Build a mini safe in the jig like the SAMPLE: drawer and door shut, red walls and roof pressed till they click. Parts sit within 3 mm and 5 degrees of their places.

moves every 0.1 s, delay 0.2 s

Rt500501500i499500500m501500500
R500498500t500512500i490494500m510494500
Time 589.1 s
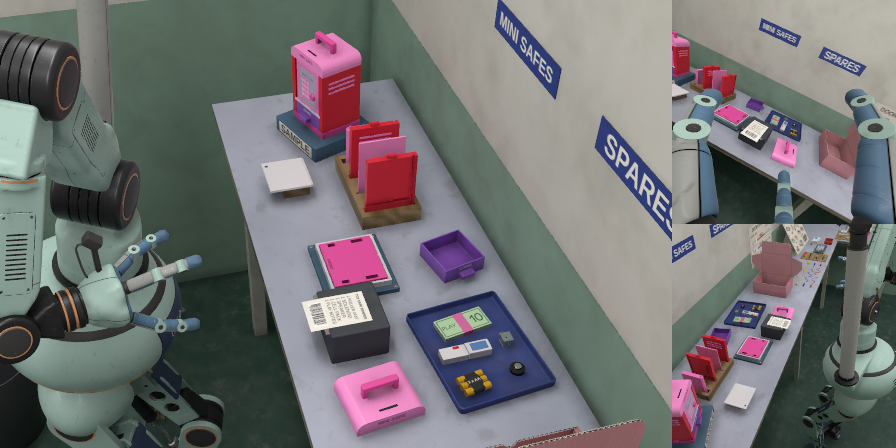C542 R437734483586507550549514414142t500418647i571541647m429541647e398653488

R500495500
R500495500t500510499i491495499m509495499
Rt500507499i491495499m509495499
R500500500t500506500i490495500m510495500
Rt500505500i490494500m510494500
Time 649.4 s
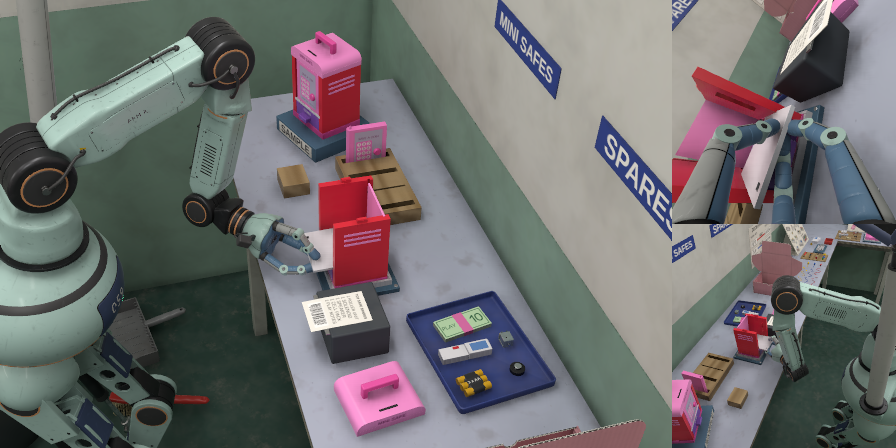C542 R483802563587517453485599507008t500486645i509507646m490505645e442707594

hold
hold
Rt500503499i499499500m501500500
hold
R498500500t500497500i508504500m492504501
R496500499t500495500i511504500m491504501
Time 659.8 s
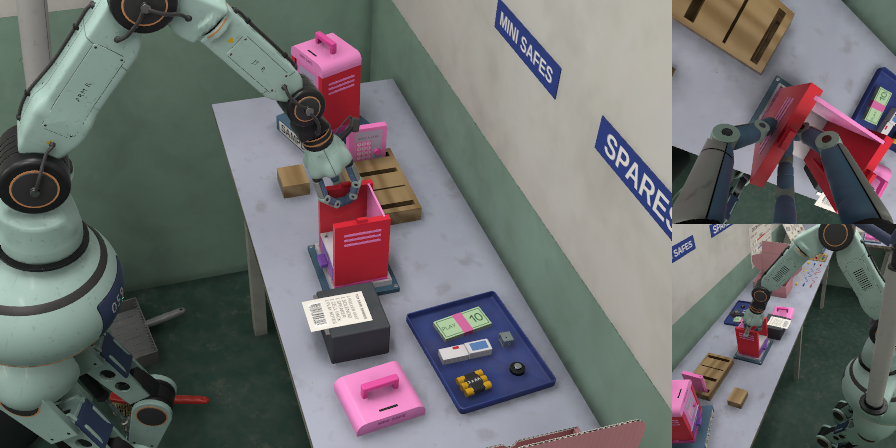C542 R498779584533594508531497405006t500484646i503507645m493507643e419659560

hold
R500506500499500501500
Ri465473457
hold
hold
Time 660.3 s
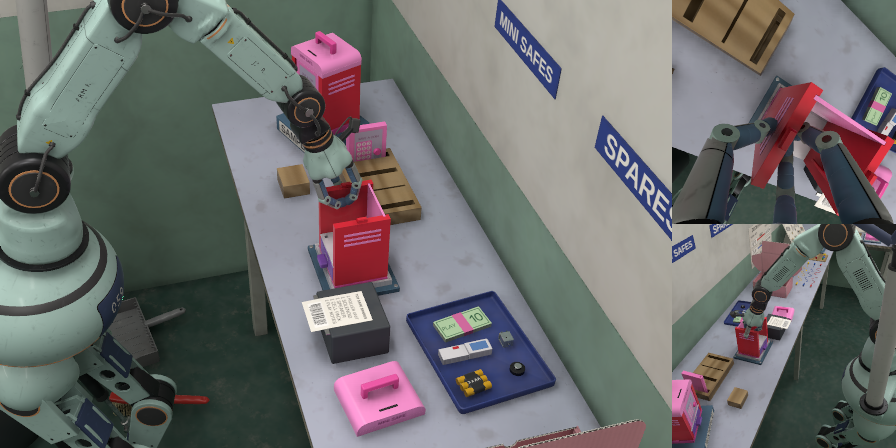C542 R498780584533594508532497405006t500484645i503507645m493507643e420659560

R499503499t500520489i479484482m520487485
R499501499t500501500i499500500m501500500
R500499499t500498500i501501500m498501500
R500498500t500496500i503502500m497502500
R500498500t500492500i513505500m492504501
Rt500491500i515505500m491504502
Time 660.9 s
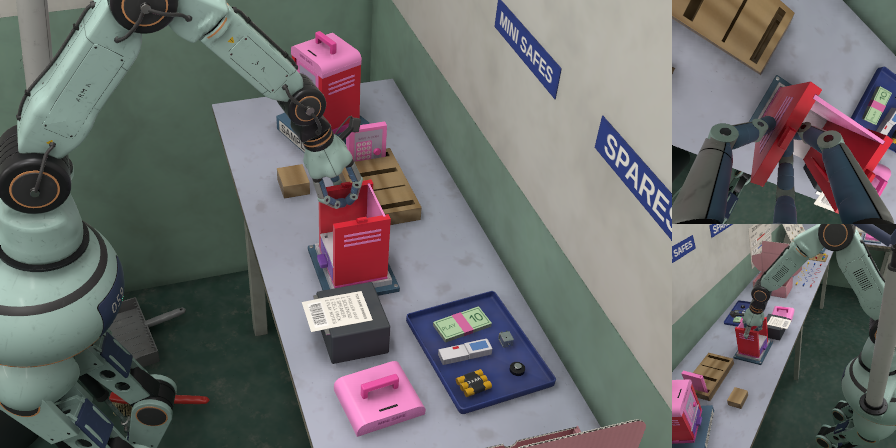C542 R498779584532594507532496405012t500480646i505509646m491508644e419659560

Rt500495500m491503502
Rt500501500i508501501m493502502
R499499500t500500501i507501500m493502501
R496491499t500499500i505501500
R494480500
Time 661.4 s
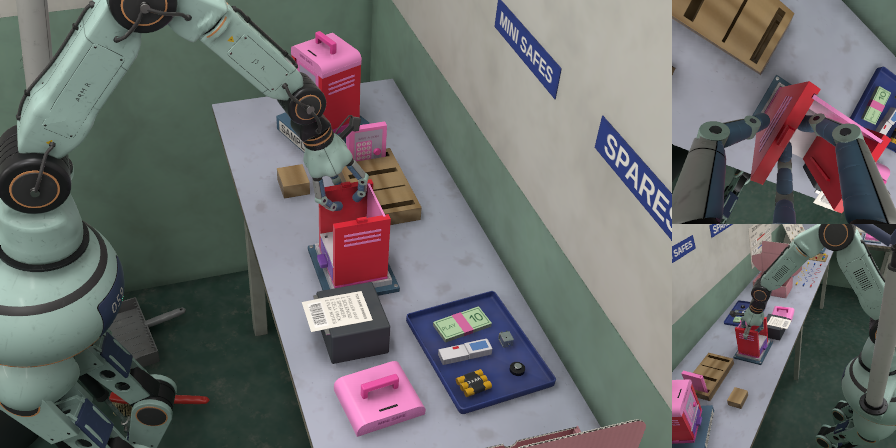C542 R498779584532594507532496405033t500474646i520513646m480512646e419659560

R493470505
R494465513
R501471530501500501500
R508481546
R511494553501501501500
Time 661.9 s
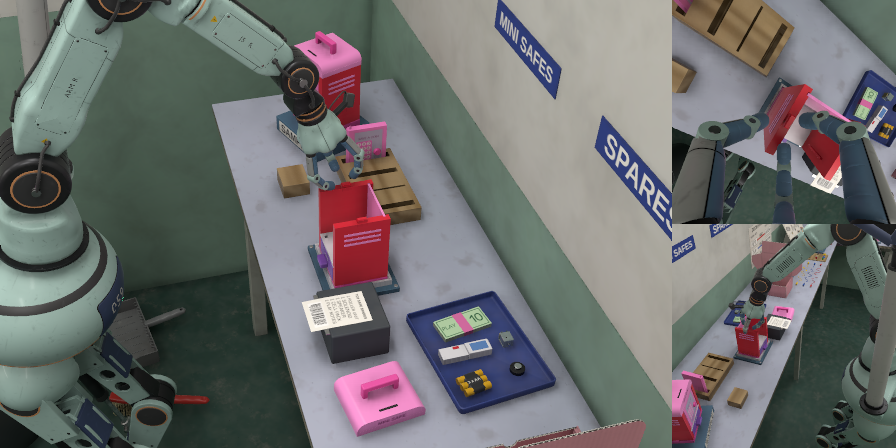C542 R495765588532594507531496405040t500472646i524514646m476514646e411654559

R511503555
R511509555
R510512554501501500500
R509514555
R509515555502501499500
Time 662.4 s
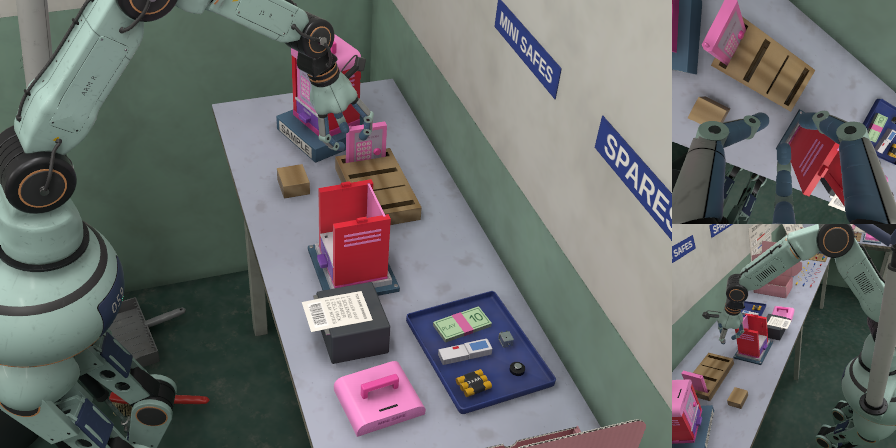C542 R501765617531595508530498405040t500472646i524514646m476514646e417660571

R508514554
R508513554501501499500
R508517548501502498500
R509521538
R509521521
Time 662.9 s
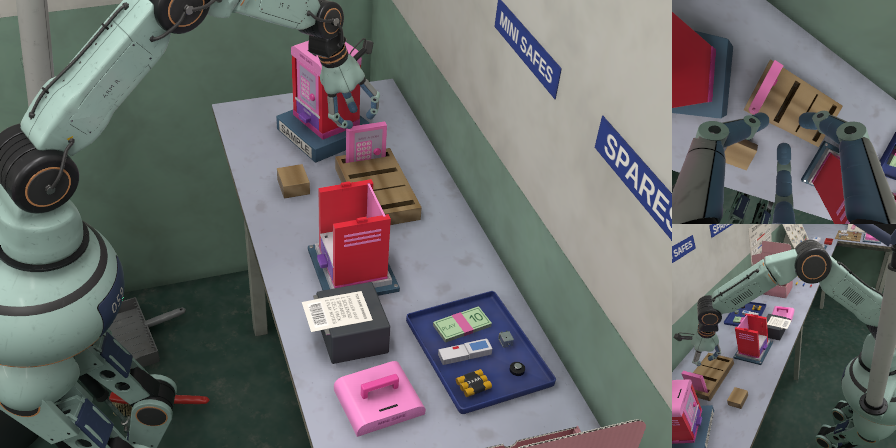C542 R505772647532594508528499404040t500472646i524514646m476514646e425675588

R507518507
R504511500
hold
hold
R500500500
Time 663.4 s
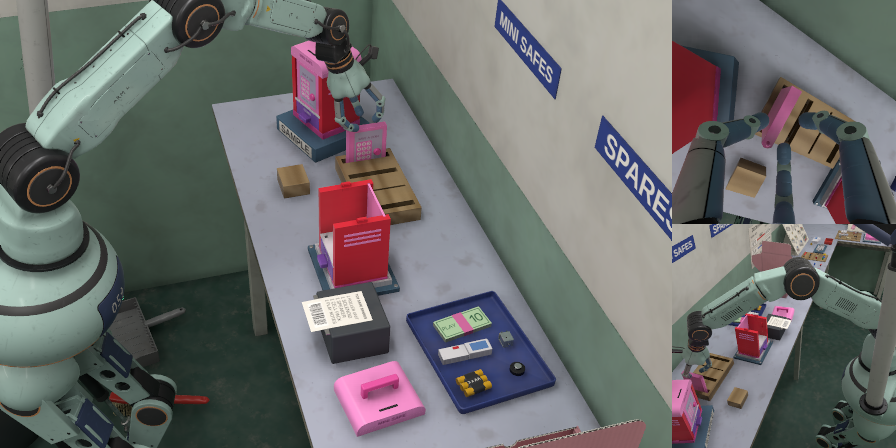C542 R508781655533594508527499404040t500472646i524514646m476514646e429686596

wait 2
R503506501t500504500i496498500m504498500
R505511501
R506514501t500504500
R506515502500500499500t500504500i496498500m504498500
R506514502t500504500i497498500
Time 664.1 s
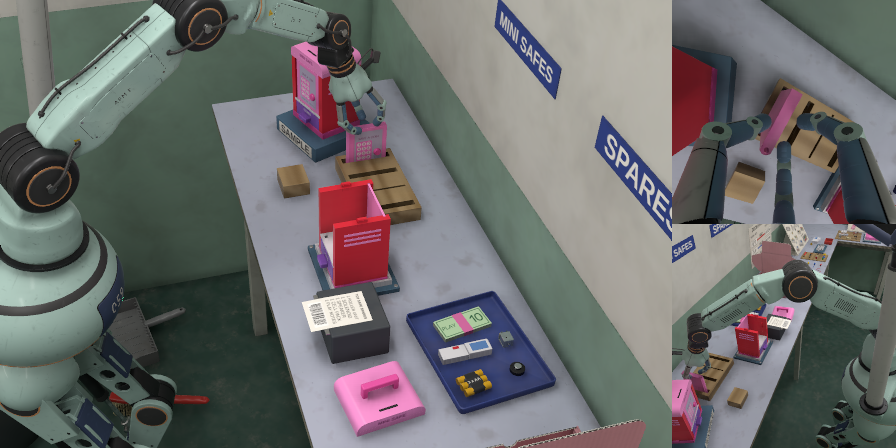C542 R510783655533594508527499404034t500475646i522513646m479512646e430688597

R505511501t500504500i496498500m503498500
R503507500t500504500i496498500m504498500
Rt500502500i496498500m504498500
Rt500499500i496497500m499500500
Ri496497500
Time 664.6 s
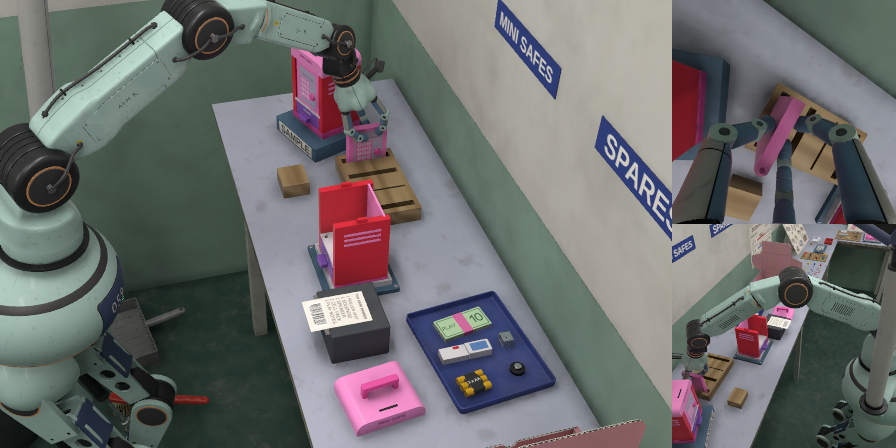C542 R512789656534594508527499404023t500480647i517510647m484510647e433694598

Ri496497500
Ri495496500
Ri495496499
Ri495496499
Rt500507497i491494495m508496497
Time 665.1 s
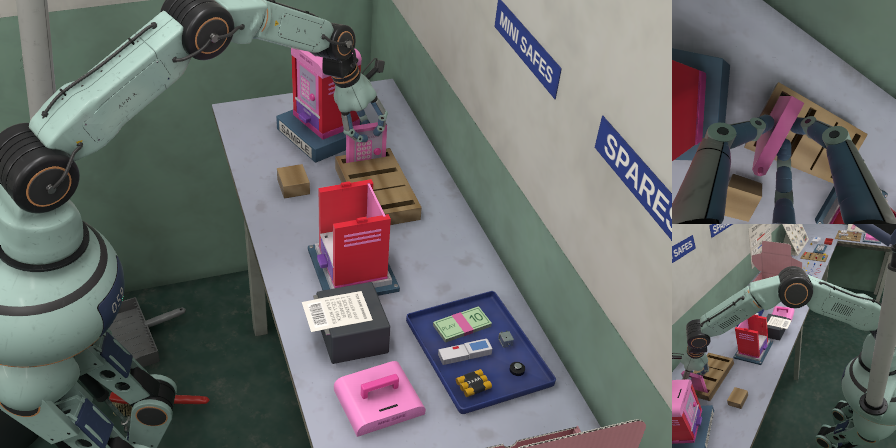C542 R512789656534594508527499404022t500478647i512508648m482510646e433693598

Rt500523489i475484481m525485484
R500498500t500534478i464477463m537479468
R500490500t500537474i466475460m533479467
R500481500t500537473i468475462m532479467
R500473499499498500500t500536474i468474462
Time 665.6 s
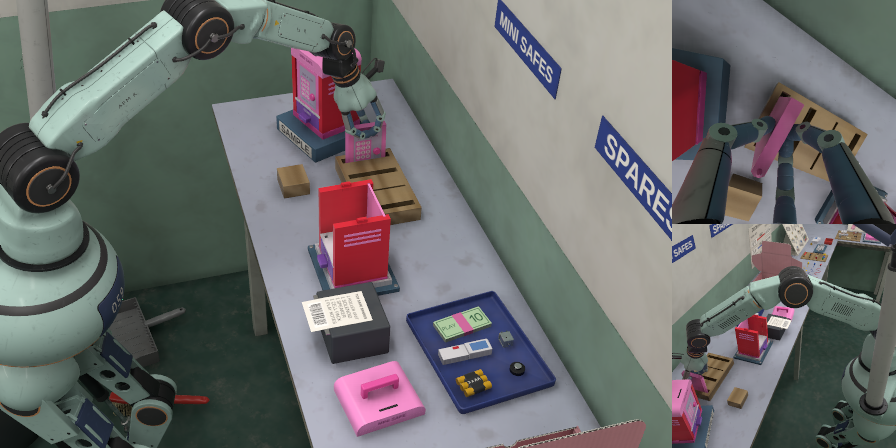C542 R512789656534594508527499404008t500481646i503507644m493507642e433693598

R499469496497494500500t500535475i466475459
R497479487492483500500
R495492479487472500500
R494497475485466499500
R492498474484464500500
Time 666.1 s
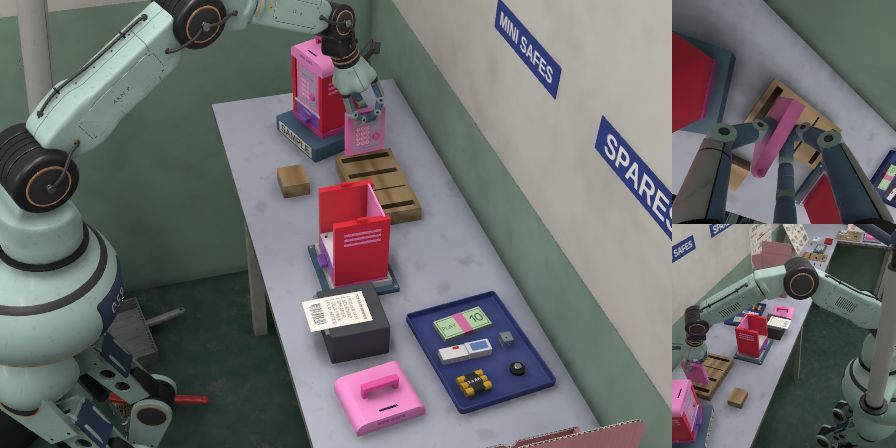C542 R511777652533594507544491411008t500482645i503507644m493507642e430687596

R489498475483463501500
R487498476483463501500
R484498476484463502500
R482498476484464503500
R481498477484464503500
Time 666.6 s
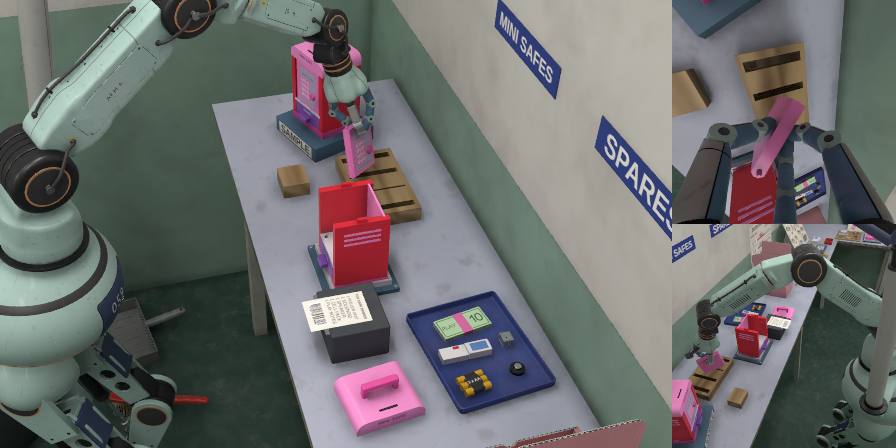C542 R506776638531595499589471465008t500482645i503507644m493507642e427678590

R480497477485463504500
R479497478485463505500t500535476
R479497478485463505500
R478498478486464506500
R477498477486463507500
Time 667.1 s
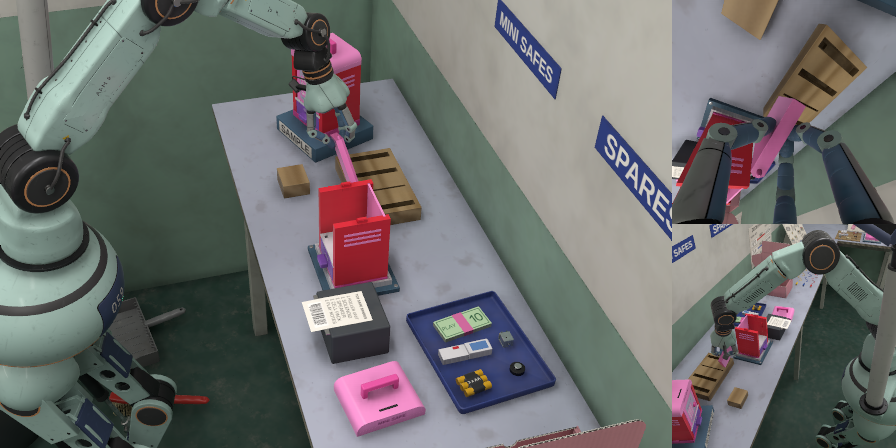C542 R495775625528596492589477539008t500482645i503507644m493507642e422669584

R478497478486463507500
R478497478486463507500
R479497478487463508500
R480498477487463509500
R481498476487463510500
